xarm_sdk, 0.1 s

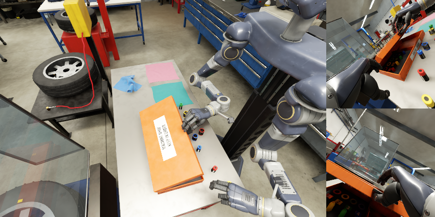R 402 59 191, 74 26 -62, 63 6 77, 30, tips 16 22 125, 23 67 125, 6 68 125, -10 40 63, -21 39 56. L 356 338 131, 34 -30 -89, -68 58 -45, 65, tips 15 -7 125, 23 -89 126, 6 -87 125, -10 -40 65, -21 -39 59. Base. Camera 609 397 817, -16 -61 -77, -97 26 -1
right.set_servo_cartesian([401.7, 59.3, 191.2, 128.8, -6.8, 103.5])
right.set_gripper_position(269)
right.move_thumb(15.8, 22.2, 124.7)
right.move_index(23.1, 67.4, 125.1)
right.move_middle(6.5, 67.9, 125.0)
right.move_ring(-9.8, 40.5, 62.7)
right.move_little(-21.3, 39.2, 56.5)
left.set_servo_cartesian([356.2, 338.0, 131.3, -153.2, -0.3, -130.8])
left.set_gripper_position(578)
left.move_thumb(15.2, -7.5, 124.7)
left.move_index(23.3, -88.9, 125.8)
left.move_middle(6.3, -86.7, 125.4)
left.move_ring(-9.9, -39.8, 65.4)
left.move_little(-21.4, -38.7, 59.2)
base.move(0.0, 0.0, 0.0)

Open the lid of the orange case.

right.set_servo_cartesian([423.5, 57.9, 221.8, 132.6, -8.9, 102.0])
right.set_gripper_position(133)
right.move_thumb(16.3, 38.3, 120.5)
right.move_index(22.5, 62.1, 123.5)
right.move_middle(6.0, 62.7, 122.8)
right.move_ring(-9.7, 40.9, 63.2)
right.move_little(-21.3, 39.7, 57.0)
left.set_servo_cartesian([344.5, 338.4, 132.1, -157.3, -0.7, -128.3])
left.set_gripper_position(587)
left.move_thumb(15.3, -6.0, 125.0)
left.move_index(23.4, -88.3, 125.9)
left.move_middle(6.3, -86.9, 125.5)
left.move_ring(-9.9, -39.5, 66.2)
left.move_little(-21.2, -38.2, 59.7)
